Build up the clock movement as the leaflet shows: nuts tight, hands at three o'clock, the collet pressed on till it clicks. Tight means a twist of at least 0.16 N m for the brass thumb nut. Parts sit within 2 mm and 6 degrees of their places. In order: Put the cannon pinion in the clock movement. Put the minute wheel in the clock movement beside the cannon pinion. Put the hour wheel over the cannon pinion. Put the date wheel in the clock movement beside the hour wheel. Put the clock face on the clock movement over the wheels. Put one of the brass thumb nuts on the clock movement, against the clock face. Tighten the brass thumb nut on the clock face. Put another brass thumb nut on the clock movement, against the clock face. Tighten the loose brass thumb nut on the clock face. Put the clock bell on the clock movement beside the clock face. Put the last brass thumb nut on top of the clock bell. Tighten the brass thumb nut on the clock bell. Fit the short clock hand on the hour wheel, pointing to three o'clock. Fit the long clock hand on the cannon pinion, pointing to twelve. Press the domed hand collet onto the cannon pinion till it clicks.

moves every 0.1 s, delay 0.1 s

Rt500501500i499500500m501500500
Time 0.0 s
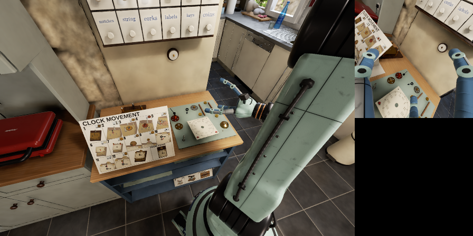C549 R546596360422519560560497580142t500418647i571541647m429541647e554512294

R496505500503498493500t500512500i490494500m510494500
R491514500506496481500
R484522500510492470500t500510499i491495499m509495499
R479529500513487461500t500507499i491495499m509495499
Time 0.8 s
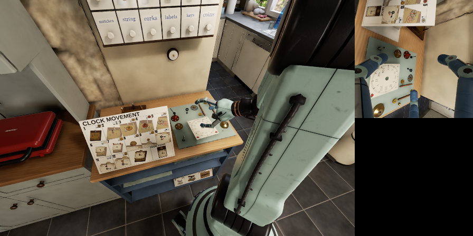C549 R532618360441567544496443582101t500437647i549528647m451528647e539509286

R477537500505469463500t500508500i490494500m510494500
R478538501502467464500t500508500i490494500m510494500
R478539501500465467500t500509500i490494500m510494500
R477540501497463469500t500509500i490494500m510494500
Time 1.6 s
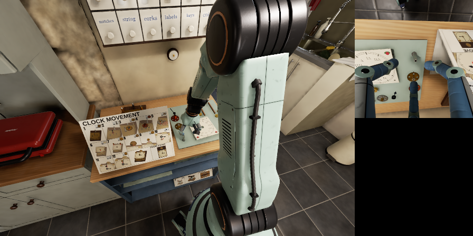C549 R514654360495600503401495513048t500461647i525514647m475514647e525520309

R496519499497490495500t500512500i495497500m505497500
R500508499t500512500i496498500m504498500
Rt500503500i498499499m502499499
Rt500505498i490494496m510494496
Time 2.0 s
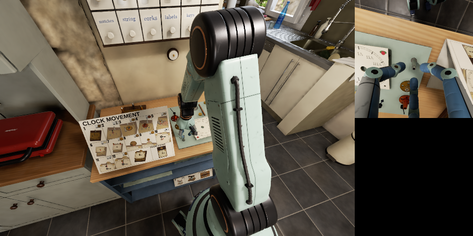C549 R513659360500600500400500504030t500474647i519511647m481511647e522523314

Rt500505500i499500500m501500500
R499506502t500508498i493496497m507496497
R497516505501500500500t500513495i487492492m513492492
R497524505t500500501i504502502m496502502
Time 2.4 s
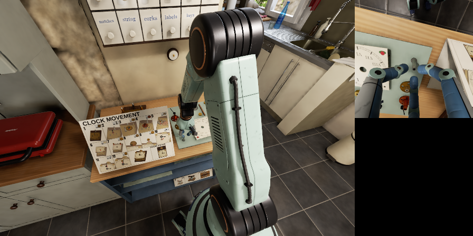C549 R512662361500600501400499504012t500483644i510506643m490506643e521525316

R498527502501501500500i508504504m492504504
R500523500
R501516500
R500508500
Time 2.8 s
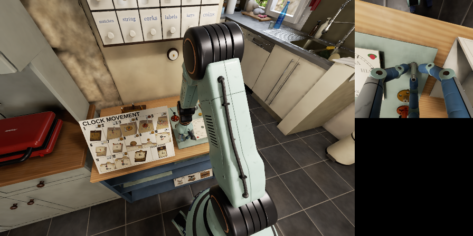C549 R512672361500600502400500505025t500479647i518510647m482510647e519531323

R500503500
hold
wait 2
R499500501
hold
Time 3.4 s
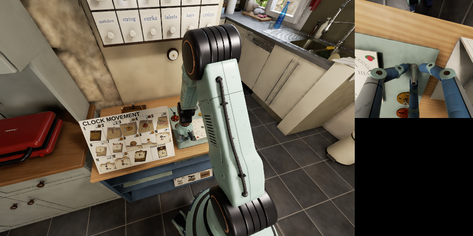C549 R511673362499600502400499505025t500479647i518510647m482510647e519532324

R499500501
hold
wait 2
Rt500506500i495498500m505498500
hold
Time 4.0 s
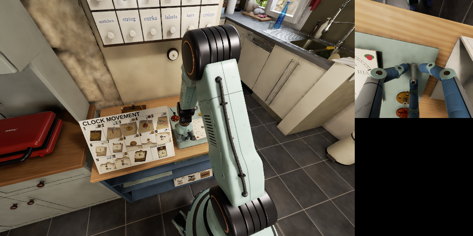C549 R511673362500600502400499505025t500479647i518510647m482510647e519532324

Rt500506500i495497500m505497500
Rt500506500i495497500m505497500
Rt500506500i495497500m505497500
Rt500506500i495497500m505497500
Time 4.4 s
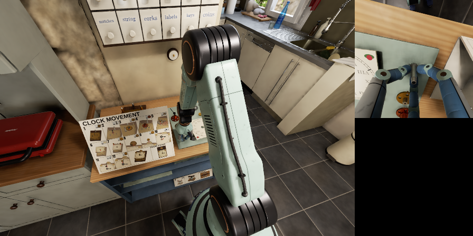C549 R511673362500600502400499505011t500487647i512507647m488507647e519532324

Rt500500499i499499499m505497499
Rm505497500
Rt500504498i496497498m502499499
Rt500511496i489493495m507496495
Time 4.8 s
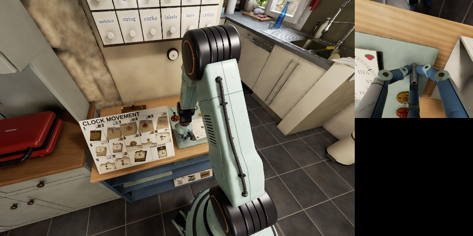C549 R511673362500600502400499505008t500487647i512507647m492504648e519532324

Rt500515494i483491491m512493491
Ri484490490m513492491
hold
R500496500i485489490
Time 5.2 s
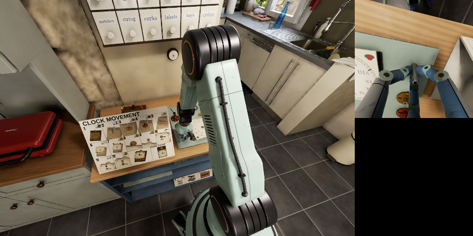C549 R511673362500600502400499505005t500489647i510507647m493504646e519532324

R500489500i486488491m511493493
R500482500
R500477499i486486490m510496494
R500481499
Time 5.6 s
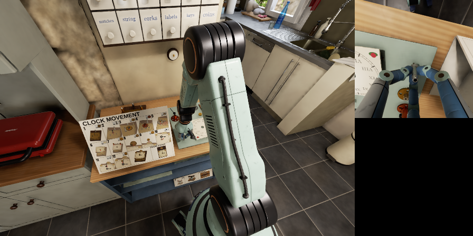C549 R511667362499600502400499505003t500490647i509508647m494502645e520527318

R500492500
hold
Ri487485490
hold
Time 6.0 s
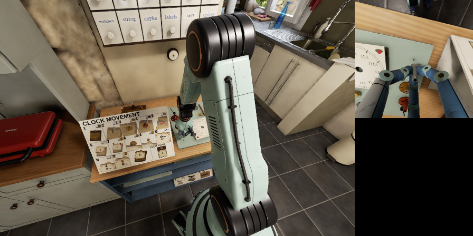C549 R511663362500600502400499505003t500490647i509508647m495503645e521526317

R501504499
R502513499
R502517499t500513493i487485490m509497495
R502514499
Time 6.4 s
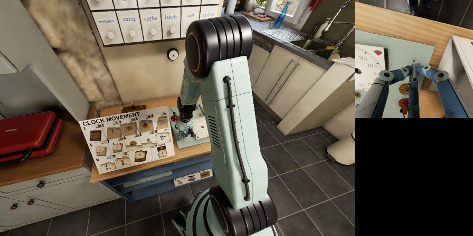C549 R512667362500600502400499505003t500489647i510507647m495503645e520528320

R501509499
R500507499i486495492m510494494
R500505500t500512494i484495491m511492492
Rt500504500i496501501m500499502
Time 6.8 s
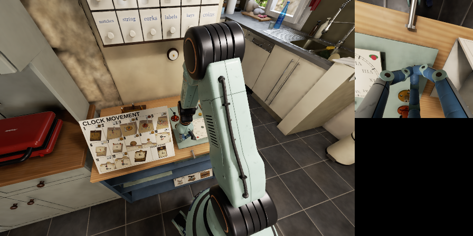C549 R512671361500600502400499505000t500492646i508501645m497503644e519530323

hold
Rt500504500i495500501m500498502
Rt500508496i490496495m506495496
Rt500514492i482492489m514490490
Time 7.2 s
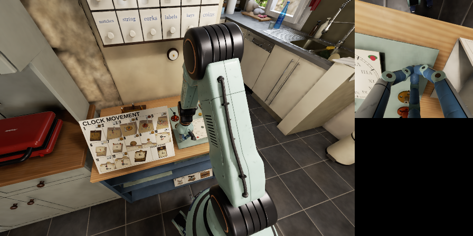C549 R512671361500600502400499505000t500492648i508503648m495505647e519531323

Rt500517490i479490485m518488487
Rt500518490i478489484m519487486
hold
hold
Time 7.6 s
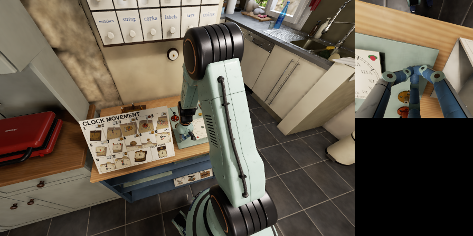C549 R512671361500600502400499505000t500494647i507502647m496504646e519531323

hold
B499500500
B491500500
B476500500
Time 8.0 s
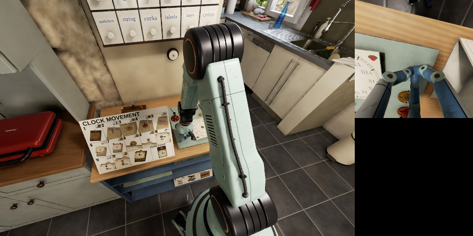C549 R513672361500600502400500505000t500494647i507502647m497504646e520530322

B461500500
B451500500
R501499498 B449500500
B453500500
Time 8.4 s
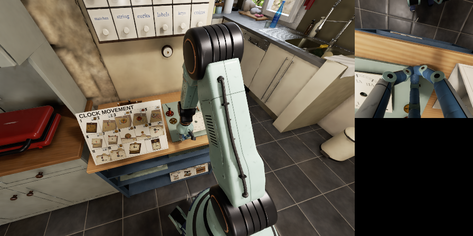C549 R512671362499600502400499505000t500494647i507502647m497504646e519531323

B464500500
B480500500
hold
hold
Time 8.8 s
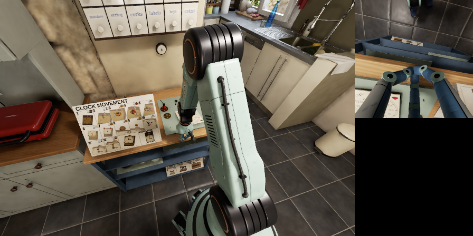C549 R512671362499600502400499505000t500494647i507502647m497504646e519531323

hold
hold
hold
hold
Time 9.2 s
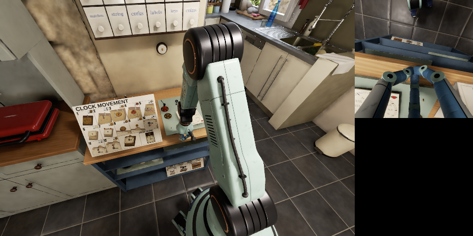C549 R512672361499600502400499505000t500494647i507502647m497504646e519531323

hold
R497499488498501500500
R495497474495502499500
R493495466494502498500
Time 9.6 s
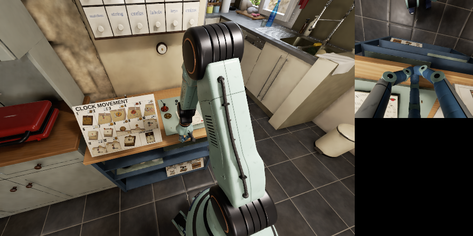C549 R511671356500600498400500507000t500494647i507502647m497504646e518529321

R492495462493502498500
R491495460492503499500
R492495459492503499500
R492495461492502498500
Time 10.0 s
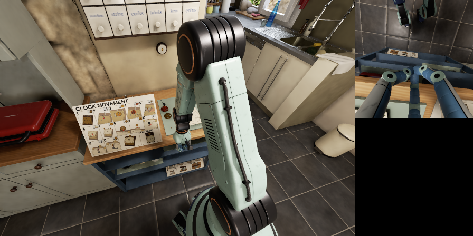C549 R507669338502599488401504511000t500494647i507502647m497504646e516526315

R491497460491502498500
R491504461491503498500
R493513462492503498500
R496528473493501499500
